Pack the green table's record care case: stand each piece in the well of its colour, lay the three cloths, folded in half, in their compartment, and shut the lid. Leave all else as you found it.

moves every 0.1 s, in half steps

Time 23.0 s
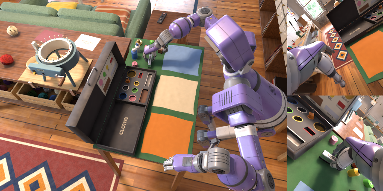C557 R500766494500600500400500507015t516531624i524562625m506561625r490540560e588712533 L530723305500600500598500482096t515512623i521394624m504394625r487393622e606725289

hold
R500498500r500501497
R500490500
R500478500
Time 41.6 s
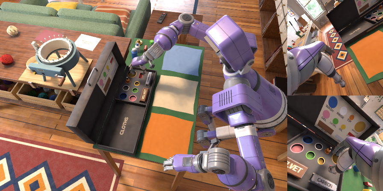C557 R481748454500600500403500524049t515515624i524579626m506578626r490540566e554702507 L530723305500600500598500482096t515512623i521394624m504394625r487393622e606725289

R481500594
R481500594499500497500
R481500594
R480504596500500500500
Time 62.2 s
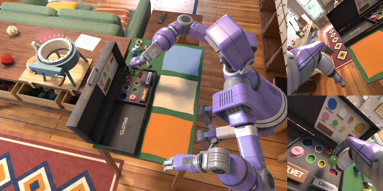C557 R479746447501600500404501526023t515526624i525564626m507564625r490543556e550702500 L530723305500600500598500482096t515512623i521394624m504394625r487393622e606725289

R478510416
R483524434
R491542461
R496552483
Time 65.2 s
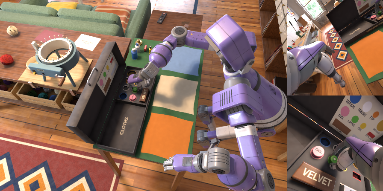C557 R475765433500600500404500526023t516526624i524564626m506564625r490543556e544711488 L530723305500600500598500482096t515512623i521394624m504394625r487393622e606725289

Rt500499500i500501500m500501500
Rt500499500i500502500m500502500
Rt501499500i500503500m500503500
Rt501498500i500503500m500503500
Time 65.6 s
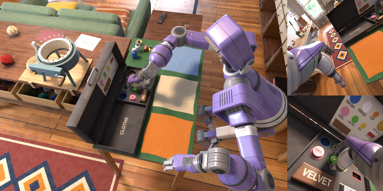C557 R475765433500600500404500526027t515524624i524567626m506566626r490543556e544711488 L530723305500600500598500482096t515512623i521394624m504394625r487393622e606725289

Rt500496500i500506500m500506500r500499504
Rt499497500i499505500r500497506
Rt499499500i499503500r500498508
hold
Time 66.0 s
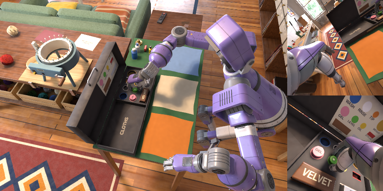C557 R475765433500600500404500526036t515521624i524572626m506572626r490540561e544711488 L530723305500600500598500482096t515512623i521394624m504394625r487393622e606725289

Rt500501500r500500504
hold
Rr500500502
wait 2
R500486500t500499500i500501500m500501500
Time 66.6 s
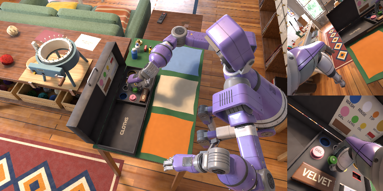C557 R475765433500600500404500526035t515522624i524572626m506572626r490540566e544711488 L530723305500600500598500482096t515512623i521394624m504394625r487393622e606725289

R500466500
R500444500
R503432503
R510434526
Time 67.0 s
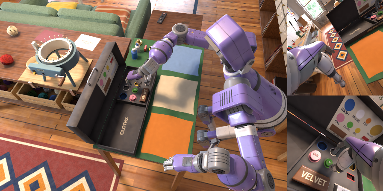C557 R475755433500600499404500526037t515521624i524573626m506573626r490540566e544706489 L530723305500600500598500482096t515512623i521394624m504394625r487393622e606725289

R516446553
R523470578
R527488588
R529500593500498500500
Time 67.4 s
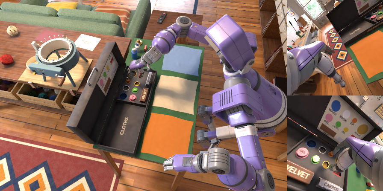C557 R480747448500600500403500526037t515521624i524573626m506573626r490540566e551703501 L530723305500600500598500482096t515512623i521394624m504394625r487393622e606725289

R529500593
R528502591
R527502593
R529500593501498498500e563496560
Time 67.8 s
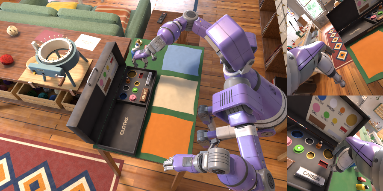C557 R486747467500600500403500525037t515521624i524573626m506573626r490540566e562704516 L530723305500600500598500482096t515512623i521394624m504394625r487393622e606725289

R529500593
R529500593
R527500593
R529500593
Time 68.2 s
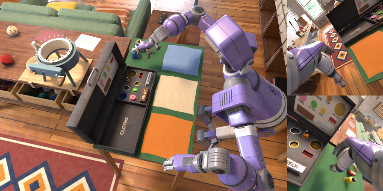C557 R492747486500600500403500524037t515521624i524573626m506573626r490540566e576705527 L530723305500600500598500482096t515512623i521394624m504394625r487393622e606725289

R529500593500498500500
R528500591
R527500593
R526502586
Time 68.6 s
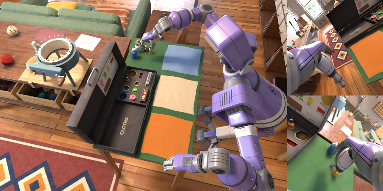C557 R498747506500600500403500523037t515521624i524573626m506573626r490540566e589707534 L530723305500600500598500482096t515512623i521394624m504394625r487393622e606725289

R522504573
R517514556
R512526538
R505532518500498500500
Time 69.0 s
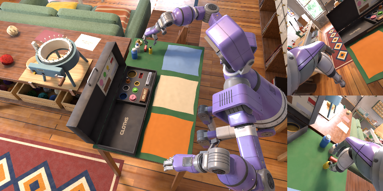C557 R502750518500600500403500524037t515521624i524573626m506573626r490540566e597708536 L530723305500600500598500482096t515512623i521394624m504394625r487393622e606725289

R502526505
R500516500
hold
hold
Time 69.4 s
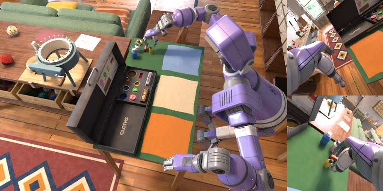C557 R502754519500600500403500523037t515521624i524573626m506573626r490540566e598710536 L530723305500600500598500482096t515512623i521394624m504394625r487393622e606725289

hold
R500508500
R499520502e500498500
R499530502
R499534502
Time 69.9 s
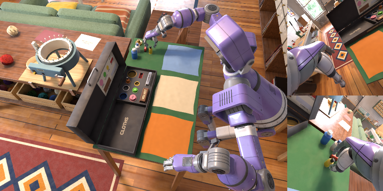C557 R502757519500600500403500523037t515521624i524573626m506573626r490540566e598709536 L530723305500600500598500482096t515512623i521394624m504394625r487393622e606725289

R500536500
R499528502
R499522502
R499514502
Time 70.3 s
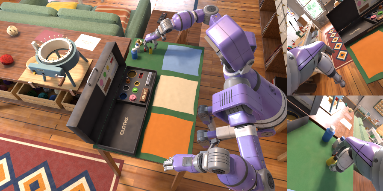C557 R502763520500600500403500523037t515521624i524573626m506573626r490540566e598711536 L530723305500600500598500482096t515512623i521394624m504394625r487393622e606725289

R500508500
hold
hold
hold
Rt500505500i500493500m500494500
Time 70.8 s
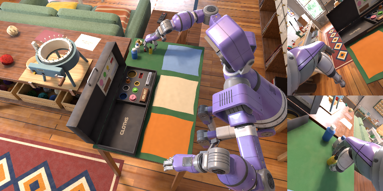C557 R502764519500600500403500523037t515521624i524573626m506573626r490540566e598712536 L530723305500600500598500482096t515512623i521394624m504394625r487393622e606725289

hold
Rt500505500i500493500m500494500
Rt500505500i500493500m500494500
Rt500504500i500493500m500494500
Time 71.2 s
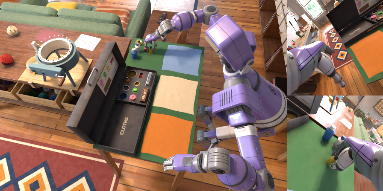C557 R502764519500600500403500523023t515527625i524564626m506565626r490540566e598712536 L530723305500600500598500482096t515512623i521394624m504394625r487393622e606725289

Rt500504500i500493500m500494500
Rt500499500i500498499m500494500
Rt500506498i499496498m500498498
Rt501512497i499494498m500497498r500500497
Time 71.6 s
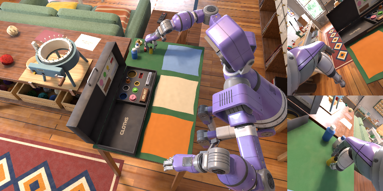C557 R502764520500600500403500523020t515526625i524561626m506561626r490540566e598712536 L530723305500600500598500482096t515512623i521394624m504394625r487393622e606725289

Rt501513497
Rr500500497
Rt501510498m500496498r500500497
Rr500500497
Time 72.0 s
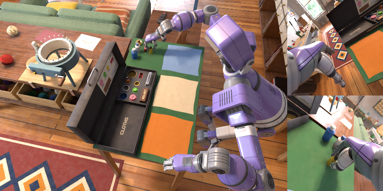C557 R502764519500600500403500523019t515528624i524562626m506562625r490540562e598712536 L530723305500600500598500482096t515512623i521394624m504394625r487393622e606725289

hold
Rr500500497
R500494500
R500482500
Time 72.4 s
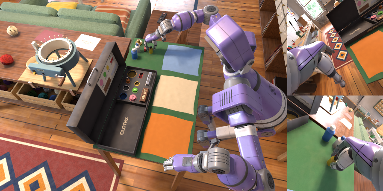C557 R502764519500600500403500523019t515528624i524562626m506562625r490541559e598711536 L530723305500600500598500482096t515512623i521394624m504394625r487393622e606725289

R500468500r500501498
R500454500
R498440495
R495428487m500497499r500501499
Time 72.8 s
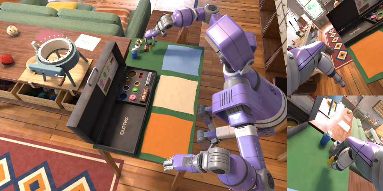C557 R501753519500600500403500523019t515528625i524562626m506562625r490541557e598709536 L530723305500600500598500482096t515512623i521394624m504394625r487393622e606725289

R487436464
R478460436501500498500e458478486
R472484414
R471496407
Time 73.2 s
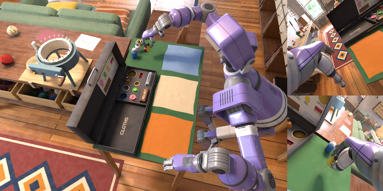C557 R497746505500600500403500523019t515528624i524562626m506562625r490542556e590705534 L530723305500600500598500482096t515512623i521394624m504394625r487393622e607724289

R470502404t502511497i499493497m500496498r500501499
R469500406
R470500404t502512497e432490461
R470500404i498493498e433488458
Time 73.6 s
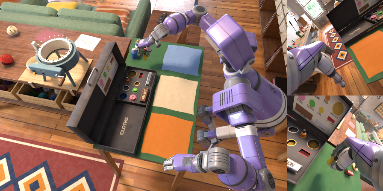C557 R491746485501600500403501523019t515528624i525561625m506562625r490543555e576704527 L530723305500600500598500482096t515512623i521394624m504394625r487393622e606725289

R469500406t502513496i498492498m500495498e432488451
R468498403t502514496
R470500404
R470500408t501511498m500496499
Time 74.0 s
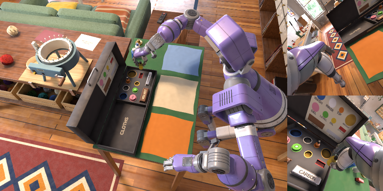C557 R484746465501600500403501523019t516528624i524562626m506562625r490543555e562703516 L530723305500600500598500482096t515512623i521394624m504394625r487393622e606725289

R471502411t501509498i499493498m500497499
R472502414501500503500
R478512427
R484528447
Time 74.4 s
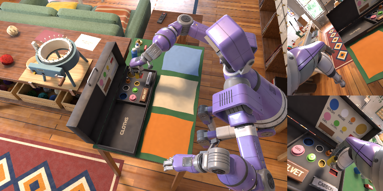C557 R479748448500600501403500523019t515528624i525562626m507562625r490543555e552702503 L530723304500600500598500482096t515512623i521394624m504394625r487393622e606725289

R489540469
R495542487
R499536497
R502530501
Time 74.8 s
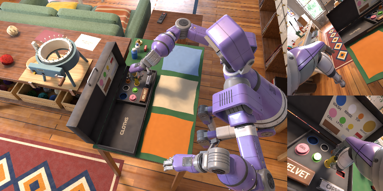C557 R478756446500600500403500523019t515528624i525562626m507562625r490543555e549706500 L530723305500600500598500482096t515512623i521394624m504394625r487393622e606725289

R502518501
hold
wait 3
R500502500
hold
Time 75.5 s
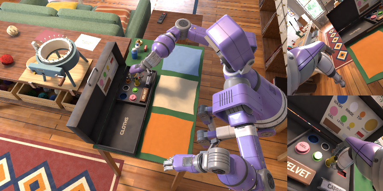C557 R478758446500600500403500523019t515528624i525562626m507562625r490543555e549708500 L530723305500600500598500482096t515512623i521394624m504394625r487393622e606725289

R500506500
R500508500
R500508500
R500506500
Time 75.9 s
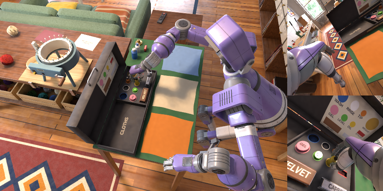C557 R478759446500600500403500523019t515528624i525562626m507562625r490543555e549708500 L530723305500600500598500482096t515512623i521394624m504394625r487393622e606725289

R500508500
R500508500
R500508500t502510498
R500506500
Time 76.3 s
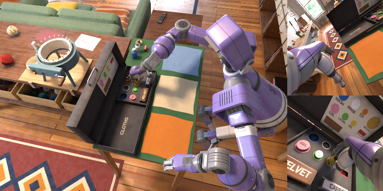C557 R478761446500600500403500523019t516528624i525562626m507562625r490543555e549709500 L530723305500600500598500482096t515512623i521394624m504394625r487393622e606725289

R500506500
R500506500
hold
hold
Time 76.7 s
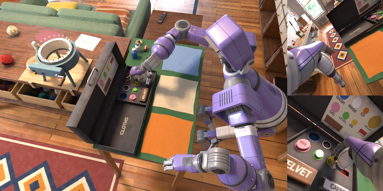C557 R478762446500600500403500523019t516528625i525562626m507562625r490543555e549710500 L530723305500600500598500482096t515512623i521394624m504394625r487393622e606725289

Rt502511497i498493498
hold
Rt501506499i499496499m500498499
Rt499500500i501500500m500499500
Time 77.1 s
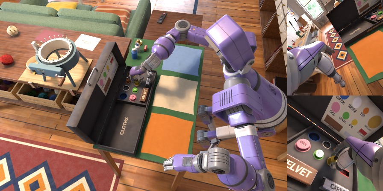C557 R478762446500600500403500523020t516528625i524562626m507562625r490543555e549710500 L530723305500600500598500482096t515512623i521394624m504394625r487393622e606725289

Rt500499500i500501500m500501500
Rt500498500i500502500m500502500
Rt500498500i500502500m500503500
Rt500497500i500503500m500503500
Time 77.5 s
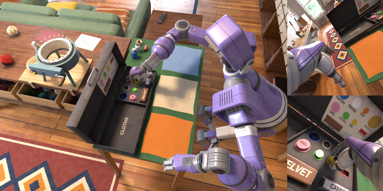C557 R478762446500600500403500523025t516525625i525564626m507565625r490543555e549710500 L530723305500600500598500482096t515512623i521394624m504394625r487393622e606725289

Rt500496500i500506500m500505500r500498504
Rt499499500r500497506
Rm500503500r500498508
Ri499501500
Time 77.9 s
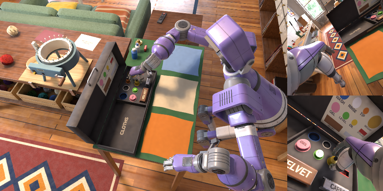C557 R478762446500600500403500523031t515523625i525570626m507569625r490540562e549710500 L530723305500600500598500482096t515512623i521394624m504394625r487393622e606725289

Rr500500504
Rr500500503
Rt500501500
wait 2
R500484500t500496500i500504500m500505500
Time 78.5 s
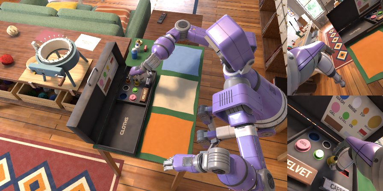C557 R478762446500600500403500523030t515524625i524570626m507569625r490541566e549710500 L530723305500600500598500482096t515512623i521394624m504394625r487393622e606725289

R500464500t500490500i500510500m500510500
R497440501t500490500m500510500
R498428505
R498430530
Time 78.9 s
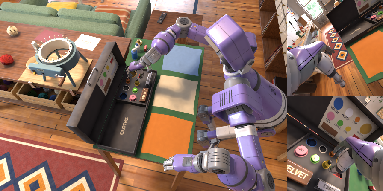C557 R478749447500600500403500523050t515515625i524580626m507580626r490541566e550704500 L530723305500600500598500482096t515512623i521394624m504394625r487393622e606725289

R497446557
R494468585
R492488597499500497500
R493500602
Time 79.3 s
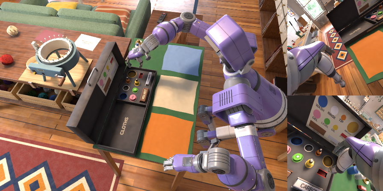C557 R477743464501600500403501523051t515514625i524580626m507580626r490541566e556702508 L530723305500600500598500482096t515512623i521394624m504394625r487393622e606725289

R492502599
R490500603
R492500603
R493502602
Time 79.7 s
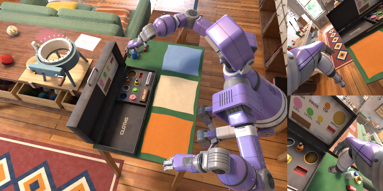C557 R475743486501600500403501523051t515514625i524580626m507580626r490541566e563704517 L530723305500600500598500482096t515512623i521394624m504394625r487393622e606725289

R493502600e528498525
R493502595
R492502582
R494512563
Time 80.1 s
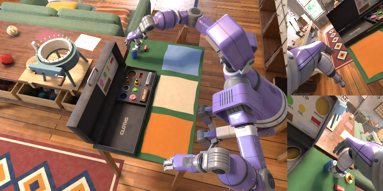C557 R473744504501600500403501523051t515514625i524580626m507580626r490541566e568704521 L530723305500600500598500482096t515512623i521394624m504394625r487393622e606725289

R497520547
R498526523
R500526509
R500516500
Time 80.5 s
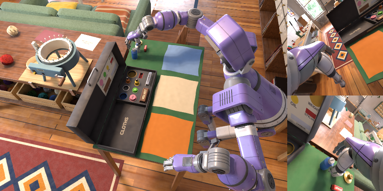C557 R473749509501600500403501523051t515514625i524580626m507580626r490541566e569706522 L530723305500600500598500482096t515512623i521394624m504394625r487393622e606725289

hold
R500500500
hold
R500502500t500499500i500501500m500501500
R500510500t500498500
R500520500
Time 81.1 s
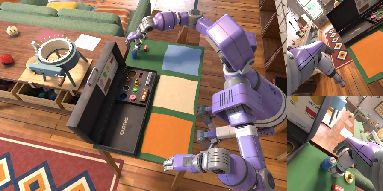C557 R473750509501600500403501523053t515513625i524580626m507581626r490541566e569707522 L530723305500600500598500482096t515512623i521394624m504394625r487393622e606725289

R498528499
R498534499499500502500
R498532499
R500528500
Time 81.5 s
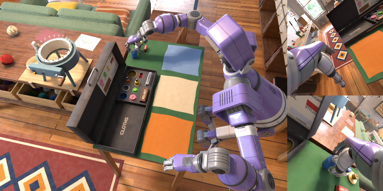C557 R473757509500600500403500523053t515512625i524581626m507581626r490541566e570710523 L530723305500600500598500482096t515512623i521394624m504394625r487393622e606725289

R500522500
R500516500
hold
hold
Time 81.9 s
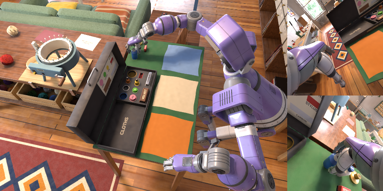C557 R473760509500600500403500523053t515512625i524581626m507581626r490541566e570711523 L530723305500600500598500482096t515512623i521394624m504394625r487393622e606725289

hold
Rt500505500i500494500m500495500
hold
Rm500495500
Rt500505500i500492500m500495500
